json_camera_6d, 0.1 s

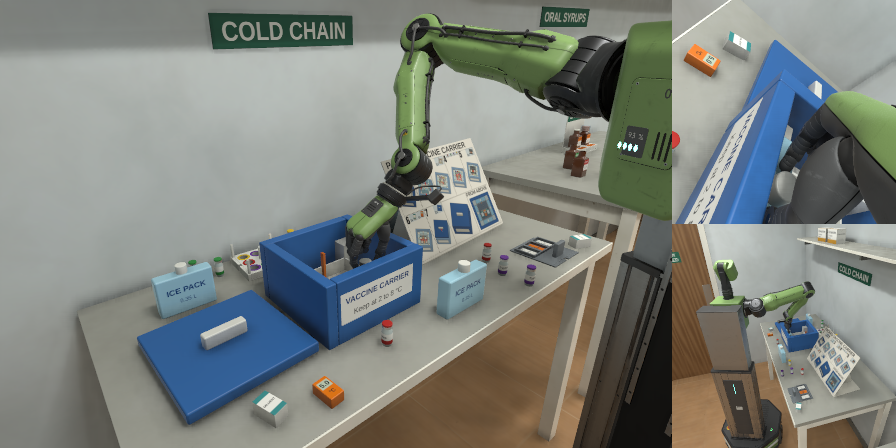R 64 81 868, -4 87 49, -86 22 -47, 21, tips 15 21 124, 15 71 125, 6 43 72, -10 40 64. Base. Camera 548, -4 -92 -39
{"arm": {"position": [0.064, 0.081, 0.868], "rotation": [0.516, 0.433, -0.739, -0.856, 0.224, -0.466], "gripper": 0.021, "thumb": [0.015, 0.021, 0.124], "index": [0.015, 0.071, 0.125], "middle": [0.006, 0.043, 0.072], "ring": [-0.010, 0.040, 0.064]}, "base": [0.000, 0.000, 0.000]}

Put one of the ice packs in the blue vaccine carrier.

{"arm": {"position": [0.063, 0.073, 0.864], "rotation": [0.516, 0.432, -0.739, -0.856, 0.225, -0.466], "gripper": 0.022, "thumb": [0.015, 0.021, 0.124], "index": [0.015, 0.071, 0.125], "middle": [0.006, 0.043, 0.074], "ring": [-0.010, 0.040, 0.066]}, "base": [0.000, 0.000, 0.000]}
